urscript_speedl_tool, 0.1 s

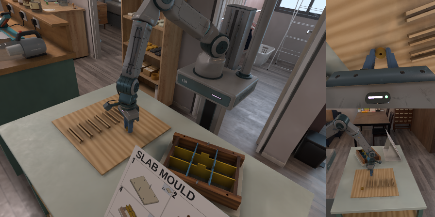R -99 628 693, 0 100 1, -55 0 83, 25. Base. Camera 1454, 5 59 81, 100 -9 0

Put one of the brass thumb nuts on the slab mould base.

speedl(in_tool([0.001, 0.000, -0.175, 0.00, 0.00, 0.00]), a=5)
rq_move(219)
set_base([0.000, 0.000, 0.00])
